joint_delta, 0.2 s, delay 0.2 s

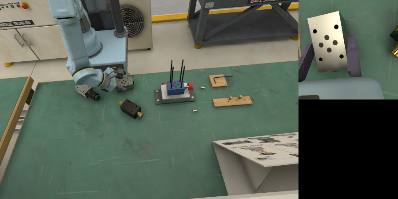R joints -24 37 -13 137 72 58 -7, 378 209 29, -11 67 -74, 98 18 1, 60. Torso joints 473. Base. Camera 873 330 654, -56 -1 -83, 6 100 -5

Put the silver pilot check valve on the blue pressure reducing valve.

R502507502497495501499460
